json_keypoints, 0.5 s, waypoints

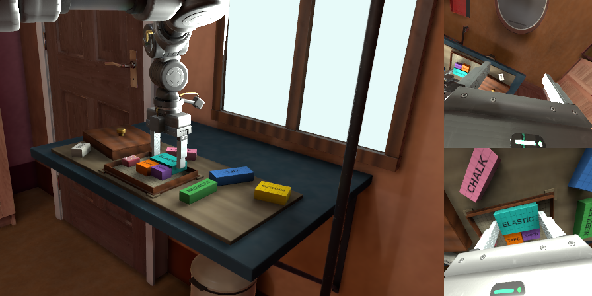R 562 -293 47, 0 0 -100, -26 -97 0, 81. L 316 34 338, 0 0 -100, 0 100 0, 110. Camera -203 -779 407, 86 38 -34, 42 -90 5
{"right": {"points": [561.9, -292.8, 167.3, 575.5, -244.2, 47.3, 549.0, -341.6, 47.3]}, "left": {"points": [315.6, 33.9, 457.9, 315.5, 98.9, 337.8, 315.6, -31.1, 337.9]}}

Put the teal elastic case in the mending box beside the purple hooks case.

{"right": {"points": [561.7, -292.9, 163.3, 576.3, -241.0, 43.3, 548.0, -345.1, 43.3]}, "left": {"points": [315.5, 34.0, 457.9, 315.7, 99.0, 337.9, 315.2, -31.0, 337.8]}}
